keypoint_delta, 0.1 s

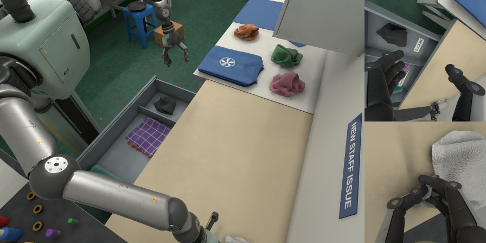R 71 794 22, 38 90 -23, 78 -44 -44, 2, tips 0 -3 142, 23 -3 141, 0 17 148, -23 4 144. L -53 640 862, 22 95 -24, 96 -25 -11, 80, tips 0 49 145, 23 -48 147, 0 -48 147, -23 -48 147. Base. Camera 1592, -4 81 59, 100 4 0

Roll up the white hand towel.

R499501501503497497496501501t500516491i500500500m500481493r500494497 L500500500505499500496501501t500500500i500500500m500500500r500500500
